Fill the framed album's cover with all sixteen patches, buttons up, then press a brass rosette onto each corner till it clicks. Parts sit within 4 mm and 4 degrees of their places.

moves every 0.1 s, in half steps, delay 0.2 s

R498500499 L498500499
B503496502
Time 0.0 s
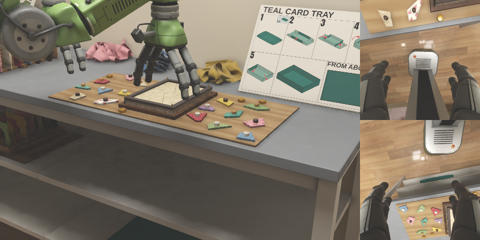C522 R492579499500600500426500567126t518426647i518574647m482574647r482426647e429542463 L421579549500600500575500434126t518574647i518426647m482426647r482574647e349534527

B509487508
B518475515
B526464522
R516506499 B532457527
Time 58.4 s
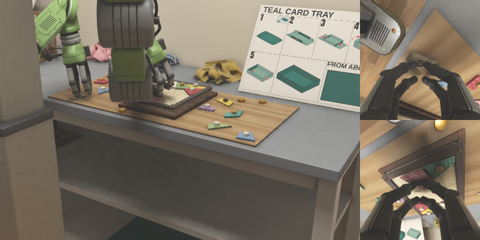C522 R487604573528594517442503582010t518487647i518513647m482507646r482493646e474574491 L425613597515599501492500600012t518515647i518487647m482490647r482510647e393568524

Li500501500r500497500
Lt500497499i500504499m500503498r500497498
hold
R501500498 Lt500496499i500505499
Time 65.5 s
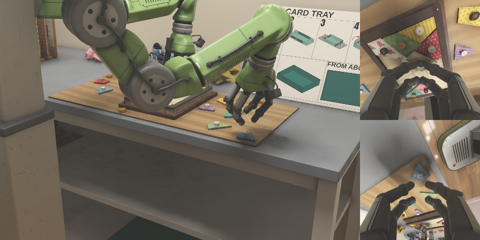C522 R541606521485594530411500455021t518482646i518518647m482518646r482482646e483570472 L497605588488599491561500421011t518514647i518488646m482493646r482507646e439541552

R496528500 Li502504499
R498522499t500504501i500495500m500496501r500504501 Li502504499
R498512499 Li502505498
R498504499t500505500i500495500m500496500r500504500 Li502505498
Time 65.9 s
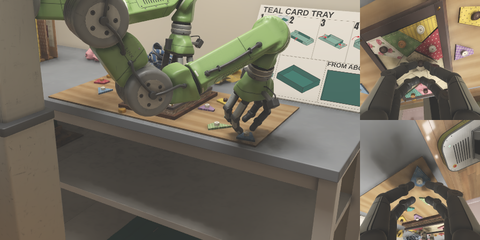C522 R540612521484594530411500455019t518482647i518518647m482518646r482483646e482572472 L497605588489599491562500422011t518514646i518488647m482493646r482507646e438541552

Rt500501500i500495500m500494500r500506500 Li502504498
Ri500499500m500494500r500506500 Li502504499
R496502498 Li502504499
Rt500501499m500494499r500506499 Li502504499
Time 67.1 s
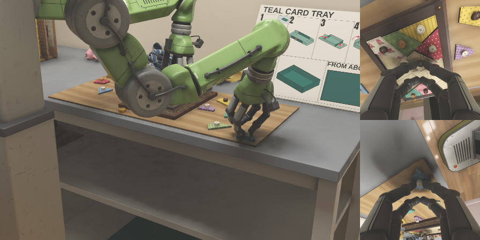C522 R540613521485594530411500455010t518486646i518513646m482507645r482493645e482573472 L497605588489599491562500422011t518514646i518488647m482493646r482507646e438541552

Li502504498
L498500499501500498500i502504498
L499502497i502504499
L499502497i502504499
L498504499i502504499
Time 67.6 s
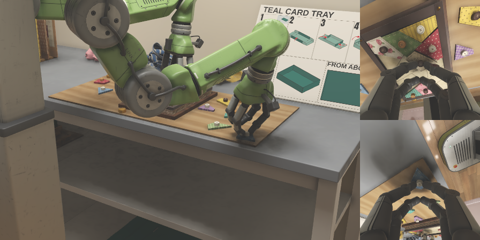C522 R540613521485594530411500455010t518486646i518513646m482507645r482493645e482573472 L497605588490599491562500422011t518514646i518488646m482493646r482507646e438542552

L497504501i502504499
L498504504i502504499
L498504504i502504499
L498504504i502505498
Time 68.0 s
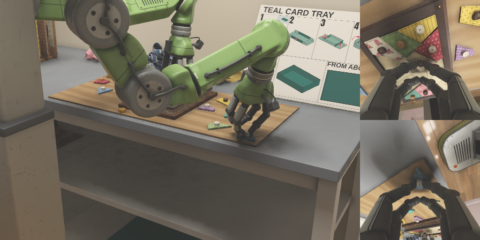C522 R540613521485594530411500455010t518486646i518513646m482507645r482493645e482573472 L497606588490599491562500422011t518514646i518488647m482493646r482507646e438542552

Li502505498
Li502504498
Li502504499
Li502504499
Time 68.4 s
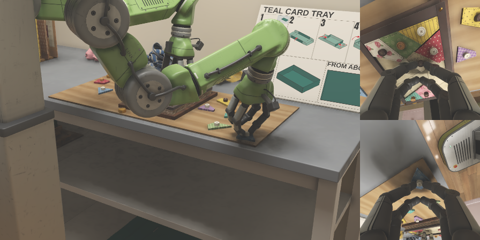C522 R540613521485594530411500455010t518486646i518513646m482507645r482493645e482573472 L497607588490599491562500422011t518514647i518488646m482493646r482507646e438542552

Li502504499
Li502504498
Li501503499
R496498498 Lt500499500i500501500m500501500r500499500
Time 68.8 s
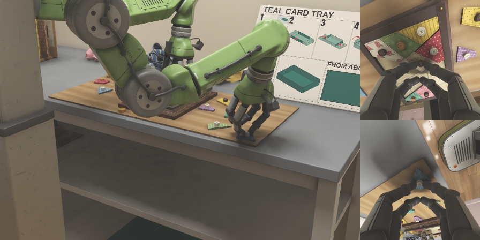C522 R540613521485594530411500455010t518486646i518513646m482507645r482493645e482573472 L497607588490599491562500422011t518514646i518488647m482493646r482507646e438542552

R496492500500498500500 Lt500501500i500499500m500499500r500501500
R496480500500496500500 Lt500502500i500499500m500498500r500502500
R494470504500492500500 Lt500502500i500498500m500498500r500502500
R484464510500480500500 L496496498t500503500i500497500m500497500r500503500
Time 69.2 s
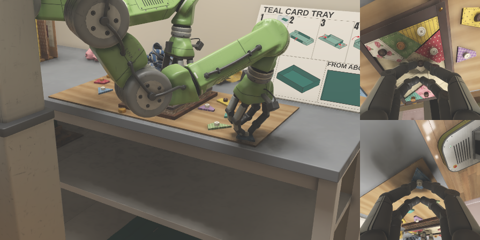C522 R540612521484594530411500454010t518487646i518512646m482507645r482493645e482572472 L497607588490599491562500422013t518515647i518487647m482492646r482507646e438542552

R470462519500468500500 L496492498t500504500i500495500m500492500r500508500
R455464531500458500500 L496484503500496500500t500502500m500491501r500509501
R440468544500452500500 L493476505499490502500
R428478553502450501500 L483478516498474504500t500499500
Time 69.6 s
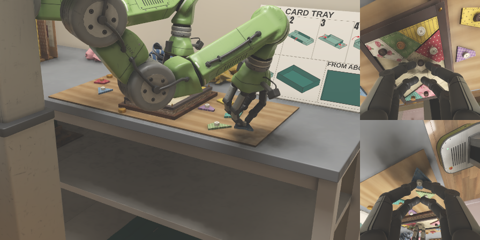C522 R534604526478594526423500436010t518487646i518512646m482507645r482493645e484567473 L497606589490599491563500422021t518519647i518483647m482486646r482514646e438542552

R417488563502448501500 L471488530496458504500m500498500r500502500
R412496568500450500500 L457494550493446505500
R411498569500450500500 L444496566491438504500
R412498568502450501500 L434498578491434504500
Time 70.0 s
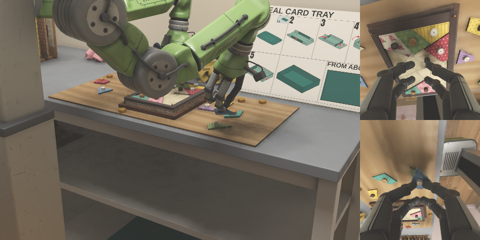C522 R518601539470594516453500412010t518487646i518512646m482507645r482493645e484563477 L492602595490598485582500443021t518519647i518481647m482482647r482518647e437540557

R415498567502450501500 L428498585492434503500
R420498561502450501500 L428496585490436502500
R428498553501450503500 L433498580491436500500
R442498545501450503500 L442498571491436500500
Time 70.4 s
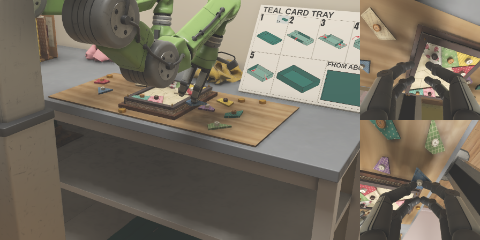C522 R503601552467594505484500401010t518487646i518512646m482507645r482493645e485560486 L480602611496597476599500483021t518518647i518481647m482482647r482518647e431539569

R456500534502452501500 L453500557491438500500
R469504522502458501500 L468502542494446499500
R480508512502468501500 L479506528495458497500
R491508504502480501500 L488506514496474498500
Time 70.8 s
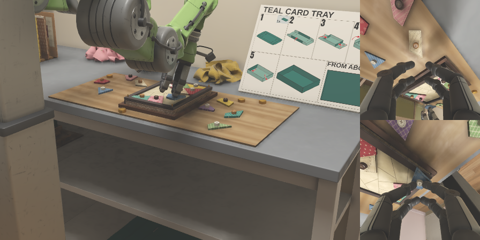C522 R490601562467594491525499403010t518487646i518512646m482507645r482493645e485555495 L469603627511595469594501534021t518518647i518481647m482481647r482518647e424540578

R496506500 L496504504500488500500
R499504497 L499502497
L500502496
hold
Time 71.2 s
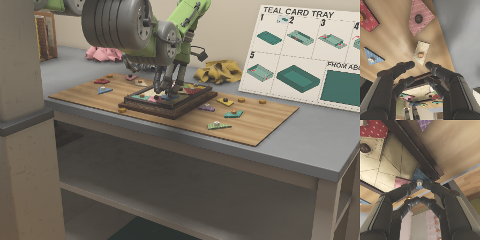C522 R489603563467594488533500406010t518487646i518512646m482507645r482493645e485555497 L467604629515594469589501546021t518518647i518481647m482481647r482518647e422542579

hold
hold
hold
R501500498500498500500
R502500496 L500498496
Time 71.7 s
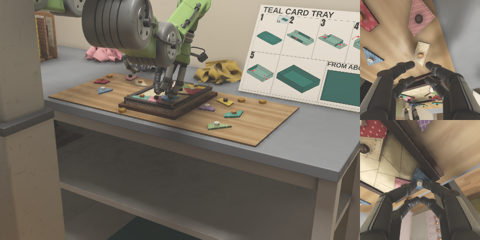C522 R489603563467594489533500406010t518487646i518512646m482507645r482493645e485555497 L468604629515594469589501545021t518518647i518481647m482481647r482518647e422542579

hold
hold
Re499480497
Re499480497
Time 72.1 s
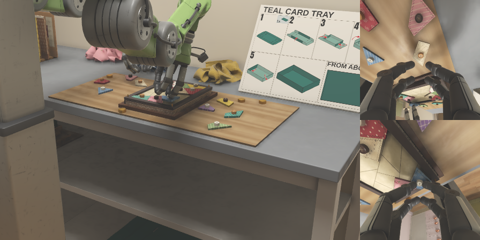C522 R490603562467594488534500406010t518487646i518512646m482507645r482493645e485555497 L468604629515594469589501545021t518518647i518481647m482481647r482518647e422542579

hold
hold
R501502498507504499500 L501502498
R501504498514508498500e497518476 L502508496
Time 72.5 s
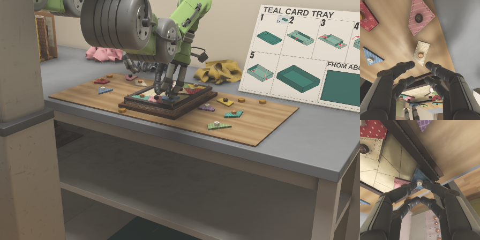C522 R490603562467594488534500406010t518487646i518512646m482507645r482493645e485553497 L468604629515594469589501545021t518518647i518481647m482481647r482518647e422542579

R502506496513508500500 L500518496500498500500
R502504496509504500500 L500528496
R501502498504502500500 L501530498
L499528497t500497500i500503500m500503500r500497500
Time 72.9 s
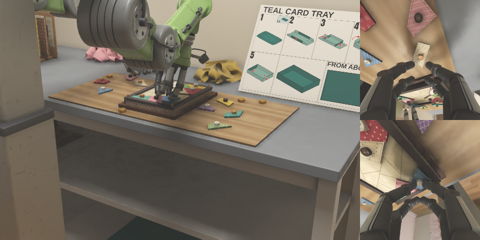C522 R490604562468595498530508405010t518487646i518512646m482507645r482493645e484557492 L468609629515594469589501546021t518518647i518481647m482481647r482518647e423543579

L499516497t500495500i500506500m500505500r500495500
L499506497t500495500m500505500r500495500
Lt500495500i500506500m500505500r500495500
Lt500495500i500506500m500505500r500495500
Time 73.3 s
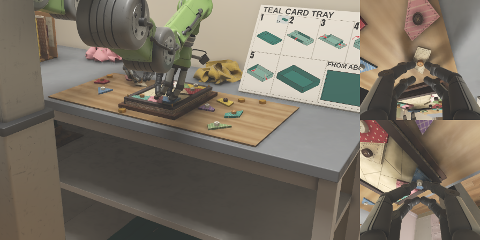C522 R490605563468595498529508405010t518487646i518512646m482507645r482493645e484557492 L468612629515594469589501546013t518514647i518486647m482486647r482514647e423544580

L499502497t500500499i500501500m500505500r500495500
L499502497t500500499m500505500r500495500
Lm500505500r500495500
R501500498 Lm500505500r500495500
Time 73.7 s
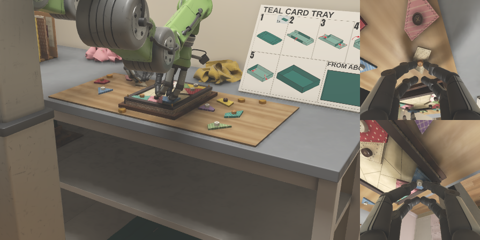C522 R490605563468595498529508405010t518487646i518512646m482507645r482493645e484557492 L468612629515594470589501546012t518514647i518487647m482491647r482508647e423544580

R501502498500498500500 Lt500497499i500505498m500503498r500497498
R501504498 Lm500502498
R501504498 Lt500496499m500502498r500497498
R500506496 Li500505499
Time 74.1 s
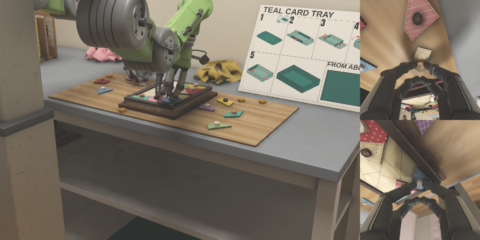C522 R490605563468595498530508405010t518487646i518512646m482507645r482493645e484557492 L468613629515594470589501546011t518514647i518487646m482493646r482507646e423544580

R498506495
R498504495
R498502495
R500502496
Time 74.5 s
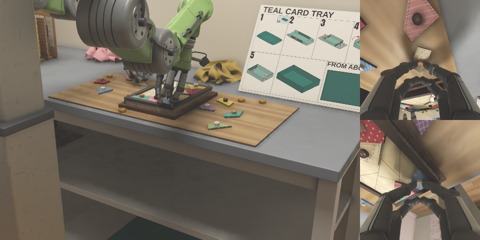C522 R490606562468595498530508405010t518487646i518512646m482507645r482493645e484558491 L468612629515594470589500546010t518514647i518487647m482493646r482506646e423544580

Rt500503499i500498500
hold
Ri500499500
hold
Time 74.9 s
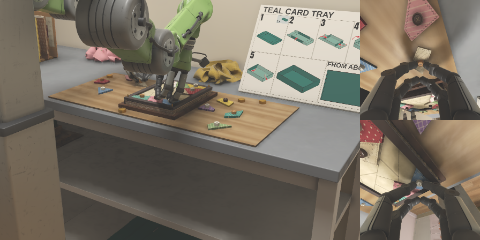C522 R490607562468595498530508405009t518486646i518512646m482507645r482493645e484558491 L468612629515594470589500546010t518514647i518488647m482493646r482506646e423544580

hold
Rt500501500m500499500r500501500
Rt500499500i500499500m500499500r500501500
Ri500501500m500501500r500499500
Rt500498500i500502500m500502500r500498500
Rt500498500i500504500m500503500r500497500
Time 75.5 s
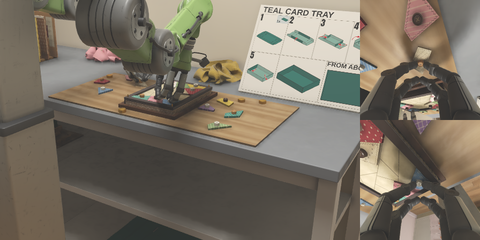C522 R490607562468595498530508405011t518485647i518511646m482508646r482493646e484558491 L468612629515594470589500546010t518514647i518488647m482493646r482506646e423544580

Rt500497500i500505501m500504500r500496500
Rt500496499i500508501m500508500r500492500
Rt500498500i500508502m500508501r500492501
Rt500501500i500509502
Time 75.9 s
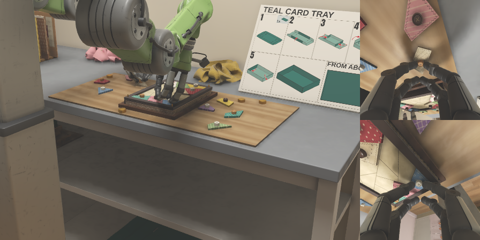C522 R490607562468595498530508405016t518481647i518514645m482512646r482488646e484558491 L468612629515594470589500546010t518514647i518488647m482493646r482506646e423544580

Rt500501501i500508502r500496501
Rt500501500i500508502
Rm500501500
R499500497i500507502
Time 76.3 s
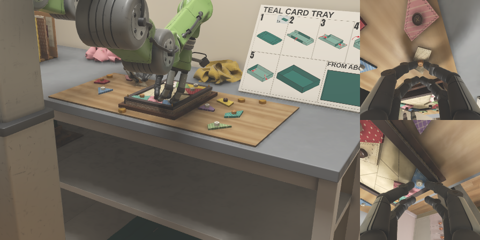C522 R490606562468595498530508405021t518482647i518519646m482518647r482482647e484558491 L468612629515594470589500546010t518514647i518488647m482493646r482506646e423544580

R499498497i500507502 L499496497
R501490498 L500488496
R504480500 L501474494500496500500
R517478506500502500500i500498500 L505464485500486500500
R536484518497504501500i500495499 L514462471500472500500
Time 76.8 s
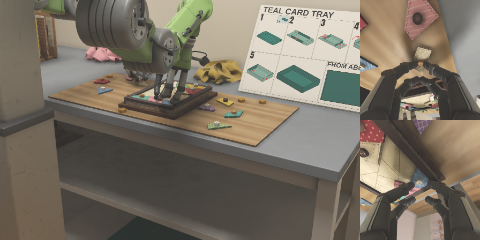C522 R491604562468595498530508405027t518482647i518525648m482518647r482482647e484557491 L468609628516594470588501548010t518513647i518487647m482493646r482506646e422544579

R560490532496504500500i500494499 L529464452500460500500
R581494543496504500500 L543466432500452500500
R596498550496506500500 L554474411498446499500
R601498553496506498500 L561486396498446499500
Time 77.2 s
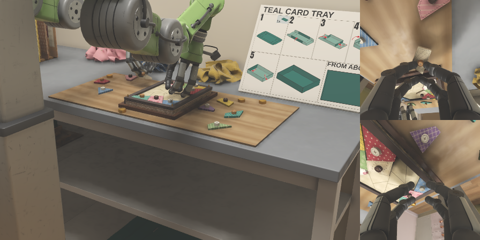C522 R503602568467594496528505404021t518482647i518519647m482518647r482482647e491552501 L474602619523594476572500569010t518513647i518487647m482493646r482506646e420551568

R598498550496506498500 L566494388498446499500
R587498546496506498500 L565496385498446499500
R569502537498506499500 L562498390498446499500
R550506525498506499500 L555500400498446499500
